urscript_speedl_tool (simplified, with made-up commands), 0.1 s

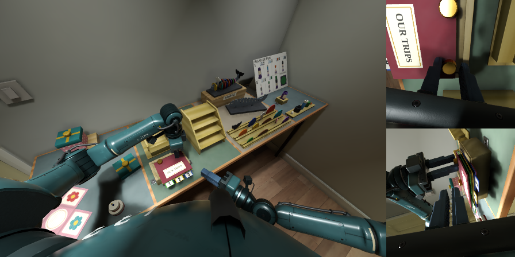R 43 472 239, -77 10 63, 5 99 -10, 6. L -75 498 350, -1 100 -1, -30 0 95, 27. Base. Head 10 45. Camera 578, 0 71 71, 100 0 0

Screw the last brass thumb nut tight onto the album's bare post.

right: speedl(in_tool([0.000, 0.000, 0.000, 0.00, 0.00, 0.00]), a=5)
right: rq_move(236)
left: speedl(in_tool([0.000, 0.000, 0.000, 0.00, 0.00, 0.00]), a=5)
left: rq_move(219)
set_base([0.000, 0.000, 0.00])
set_head([0.00, 0.00])
